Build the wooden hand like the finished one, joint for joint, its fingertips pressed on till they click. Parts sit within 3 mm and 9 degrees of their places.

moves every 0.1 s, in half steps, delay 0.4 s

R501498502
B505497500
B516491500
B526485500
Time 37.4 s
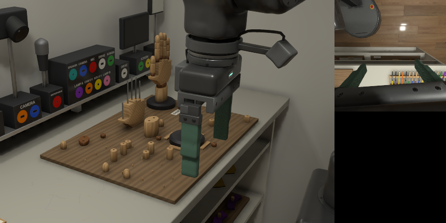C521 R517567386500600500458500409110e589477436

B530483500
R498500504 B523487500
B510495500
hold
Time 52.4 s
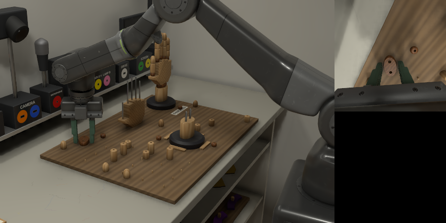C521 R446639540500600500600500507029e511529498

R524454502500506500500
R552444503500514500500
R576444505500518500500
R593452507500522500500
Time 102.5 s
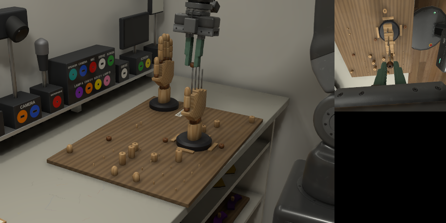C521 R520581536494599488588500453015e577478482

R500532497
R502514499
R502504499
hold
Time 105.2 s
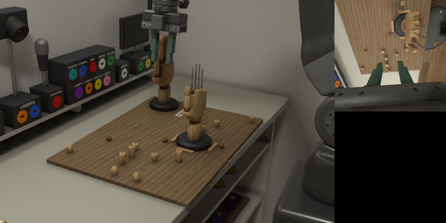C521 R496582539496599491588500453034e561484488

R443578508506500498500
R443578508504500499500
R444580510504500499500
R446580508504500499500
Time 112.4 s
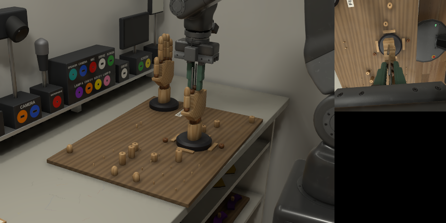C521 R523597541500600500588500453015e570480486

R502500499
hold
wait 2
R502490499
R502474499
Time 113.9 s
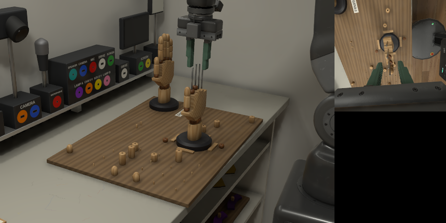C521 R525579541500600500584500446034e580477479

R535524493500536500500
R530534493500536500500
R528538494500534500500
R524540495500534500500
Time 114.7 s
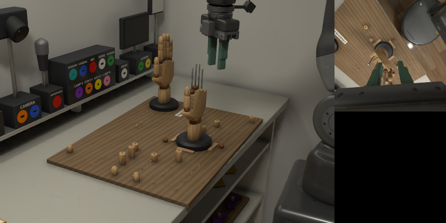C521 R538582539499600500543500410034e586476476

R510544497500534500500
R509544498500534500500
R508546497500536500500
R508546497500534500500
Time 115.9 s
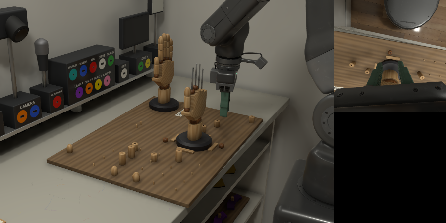C521 R545618537500600500478500403034e568483494

hold
R500500497
hold
hold
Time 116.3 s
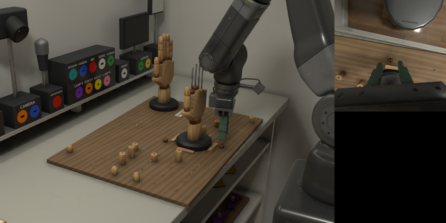C521 R545632537500600500478500403034e559489502

R502512499
R502526499
R500528500
R502522499
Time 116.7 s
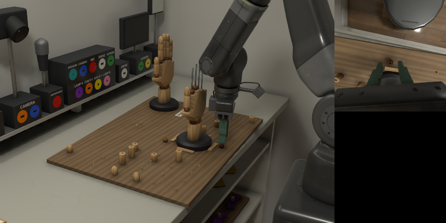C521 R545633537500600500478500402034e559489502

R502512499
hold
hold
hold
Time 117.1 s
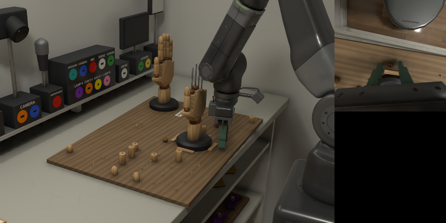C521 R545638537500600500478500402034e554493506

R500500497500500500466
hold
R502498499
R502498499
hold
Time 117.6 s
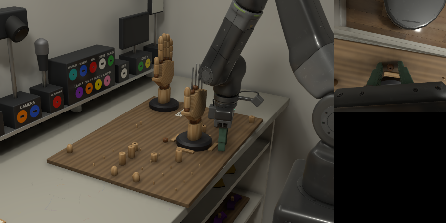C521 R545639537500600500478500402034e554494507

hold
R502490499
R502472499
R500448500
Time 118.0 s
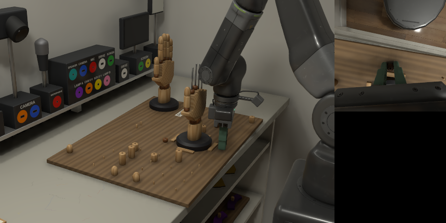C521 R545639537500600500478500402015e554493507

R499424498
R499406498
R497398500
R496406501
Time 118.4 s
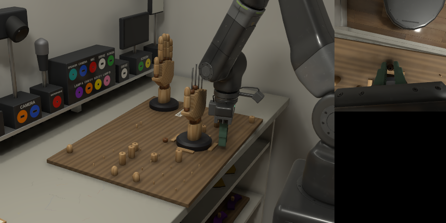C521 R545633538500600500478500402015e559490503

R496420501500498500500
R496438501500488500500
R494450502500474500500
R495456504500466500500
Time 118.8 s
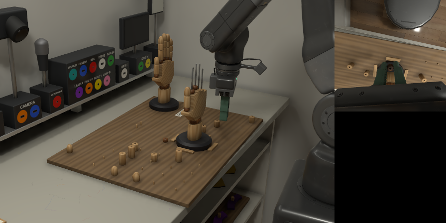C521 R544612538500600500478500402015e573480489

R495458504500464500500
R494460502500464500500
R491458502500464500500
R492458503500464500500
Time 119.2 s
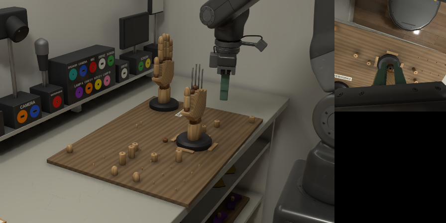C521 R543600538500600500495500400015e580477482

R491458504500464500500
R489460506500464500500
R488460504500464500500
R486460505500464500500
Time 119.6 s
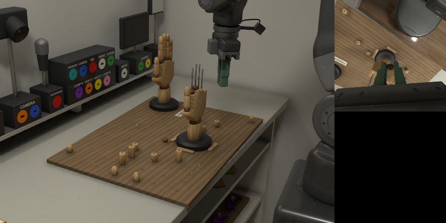C521 R541590539500600500523500403015e584476479

R485462507500464500500
R483464508500464500500
R480464510500464500500
R476466511500464500500
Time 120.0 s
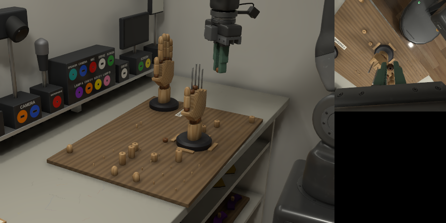C521 R538581540500600500549500413015e586476476

R472472513500464500500
R468478514501466502500
R468486514501466502500
R474500512500472500500
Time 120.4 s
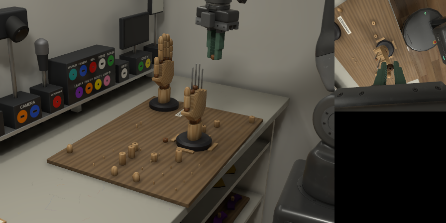C521 R534573543500600499572499430015e585476477

R485518507500484500500
R494520502500492500500
R500508500
hold
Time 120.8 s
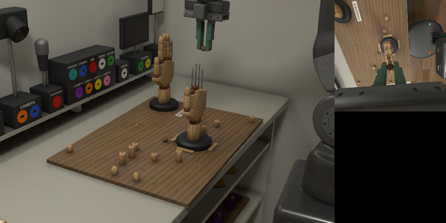C521 R527571546500600500587500450015e581477480

hold
R502514499
R502530499
R502532499
R500528497
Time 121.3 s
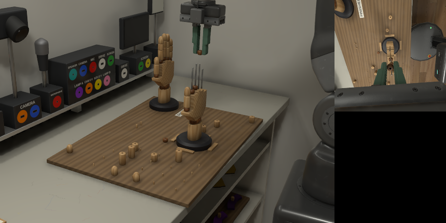C521 R526573547500600500589500453015e580477481

R500538497
R502550499
R502562499
R502568499
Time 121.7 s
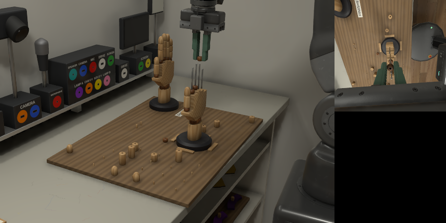C521 R526579547500600499588500453015e577478483

R502554499
R502532499
R500514497
hold
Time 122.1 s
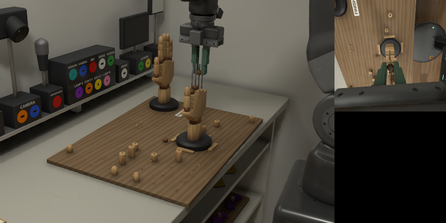C521 R526592547500600499588500453015e572480487

hold
hold
R502498499501500502519
hold
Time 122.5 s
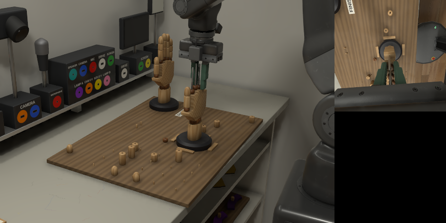C521 R526598546500600500588500453015e570481489

hold
hold
hold
hold
R502490499
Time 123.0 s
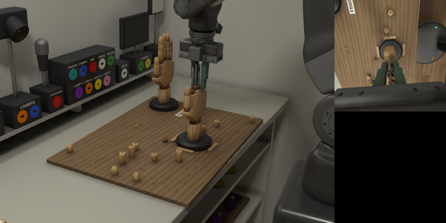C521 R526598546499600500588500453015e570481489

R502472499
R502448499
R502426499
R500422497
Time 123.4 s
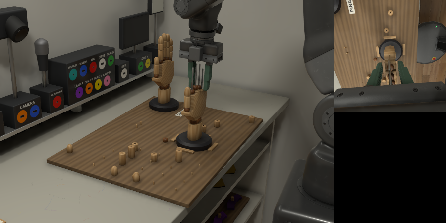C521 R526598546500600500588500453034e571481489

R498434497
R496454498499508498500
R494474499499522498500
R494486499500532500500
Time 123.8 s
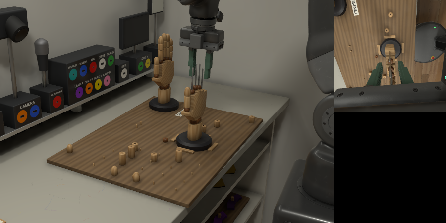C521 R526585547499600500588501453034e577478483

R496490498500536500500
R496492498500536500500
R493492498500536500500
R493494498500536500500
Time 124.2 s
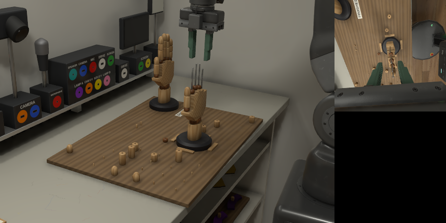C521 R525576547500600500583500444034e578478482

R493494498500536500500
R492496499500536500500
R492496499500538500500
R493498498500538500500
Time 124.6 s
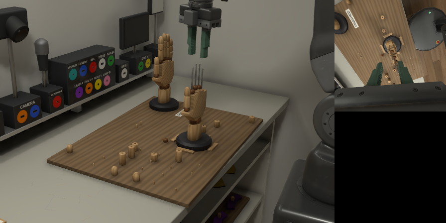C521 R524575546500600500564500423034e578478482

R493498498500536500500
R492500499500536500500
R490500497501536502500
R490500497501536502500
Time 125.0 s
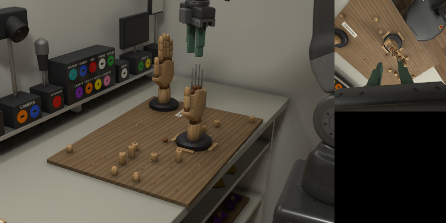C521 R522574546500600500539500408034e577478482

R493502498500536500500
R492504499500536500500
R492502499500536500500
R493502498500536500500
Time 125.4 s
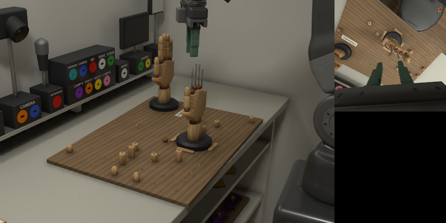C521 R520574546500600500512500401034e576478482

R493504498500536500500
R493504498500536500500
R493504498500536500500
R493504498500536500500
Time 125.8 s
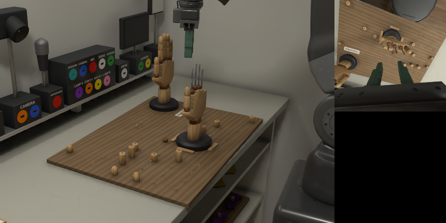C521 R518575546500600500483500401034e575479483

R493504498500536500500
R493504498500536500500
R493504498501536502500
R493504498501536502500
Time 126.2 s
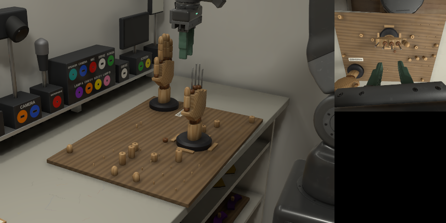C521 R516576546500600500456500410034e573479484

R493504498498536501500
R493504498498536501500
R494504499500536500500
R494506499500536500500
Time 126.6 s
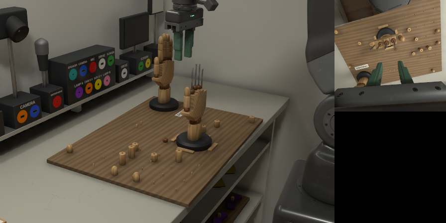C521 R514577546500600500433500426034e572480484

R493506498500536500500
R495506496500536500500
R496506498500536500500
R496506498500536500500
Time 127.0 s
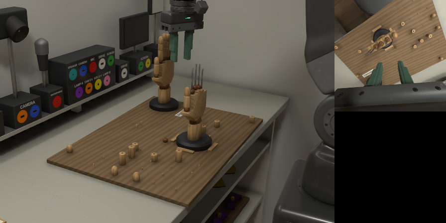C521 R512578546500600500415500448034e570480485

R494506499501536502500
R496506498501536502500
R496506498500536500500
R496506498500538500500
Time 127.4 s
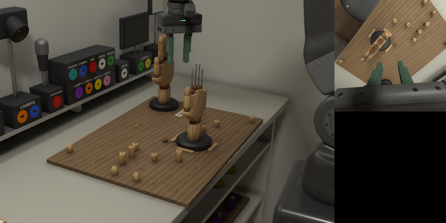C521 R511580545500600500404500474034e569481486

R496506498500538500500
R496506498500536500500
R496506498500536500500
R496508498500536500500
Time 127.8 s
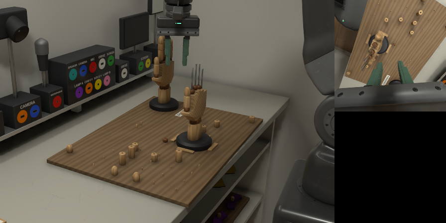C521 R510582545500600500400500502034e567481486

R496508498500536500500
R496508498500536500500
R496506498501536502500
R498506497501536502500
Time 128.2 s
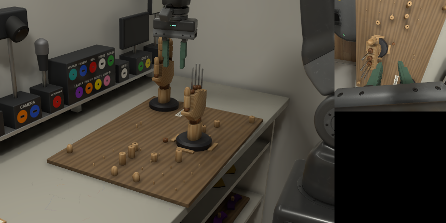C521 R508583545500600500405500530034e566482487

R499506498500536500500
R499508498500536500500
R497508500500536500500
R499508498500536500500
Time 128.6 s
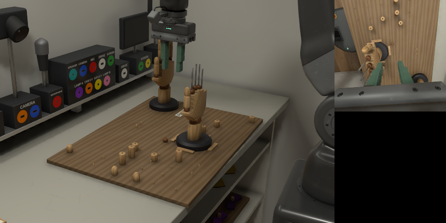C521 R507585545500600500417500556034e565482487

R499508498500536500500
R499506498500528500500
hold
R502498499501502502500
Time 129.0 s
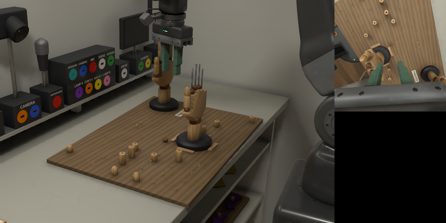C521 R506587545500600500436500577034e563483488

hold
hold
hold
R500502497500516500500
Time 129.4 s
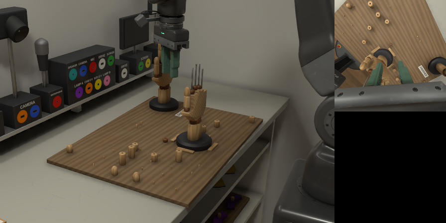C521 R506589545500600500449500586034e563483489

R499506498500532500500
R499508498500536500500
R499508498500536500500
R499508498500536500500
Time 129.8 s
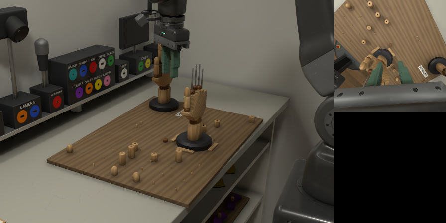C521 R506589545500600500451500587034e563483488

R499508498500536500500
R499508498500536500500
R500508497500536500500
R500508497501536502500
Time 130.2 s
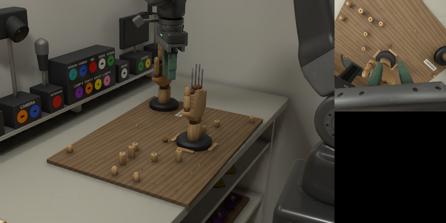C521 R505591545500600500477500597034e561484489

R499510498501536502500
R499518498500526500500
R496530498500516500500
R494554499
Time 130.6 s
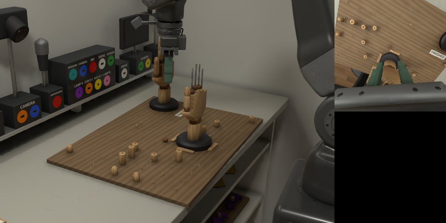C521 R505593545500600500505500600034e560485490

R496578498
R499592498
R500598497
R502596499
